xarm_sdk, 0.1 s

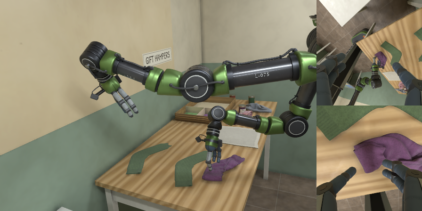R 500 12 865, -1 -7 -100, -6 -100 7, 55, tips 0 -37 145, 12 35 146, -12 35 146. L 716 330 1217, -42 -21 -88, 76 -62 -21, 100, tips 0 59 145, 12 -58 147, -12 -58 147. Base. Camera 163 1040 1500, 49 -82 -29, -87 -49 -8
right.set_servo_cartesian([499.6, 11.5, 865.3, 176.0, 0.1, -3.6])
right.set_gripper_position(368)
right.move_thumb(0.0, -36.5, 145.4)
right.move_index(11.5, 35.4, 146.5)
right.move_middle(-11.5, 35.0, 146.4)
left.set_servo_cartesian([716.3, 330.4, 1217.0, -166.5, 24.7, 56.5])
left.set_gripper_position(672)
left.move_thumb(0.0, 58.8, 145.4)
left.move_index(11.5, -57.8, 146.7)
left.move_middle(-11.5, -58.1, 146.8)
base.move(0.0, 0.0, 0.0)

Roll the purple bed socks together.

right.set_servo_cartesian([499.5, 12.3, 863.5, 176.0, 0.1, -3.3])
right.set_gripper_position(372)
right.move_index(11.5, 35.9, 146.5)
right.move_middle(-11.5, 35.1, 146.4)
left.set_servo_cartesian([716.3, 330.2, 1217.0, -166.4, 24.7, 56.5])
left.set_gripper_position(676)
left.move_thumb(0.0, 59.2, 145.2)
left.move_index(11.5, -57.6, 146.6)
left.move_middle(-11.5, -58.5, 146.8)
base.move(0.0, 0.1, 0.0)
